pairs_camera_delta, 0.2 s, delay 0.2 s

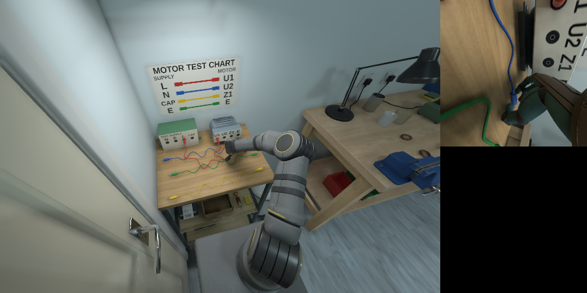R 137 5 929, 64 39 66, -24 -71 66, 14, tips 14 24 91, 14 64 91, 6 37 63. Base. Head -14 48. Camera 693, 0 -67 -74

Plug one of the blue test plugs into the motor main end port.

position x=+0 y=-1 z=+0 grip=-8 thumb thumb_x=+0 thumb_y=+0 thumb_z=-2 index index_x=+1 index_y=-11 index_z=-2 middle middle_x=+0 middle_y=+0 middle_z=-3 | base forward=+0 left=+0 turn_left=+0.0
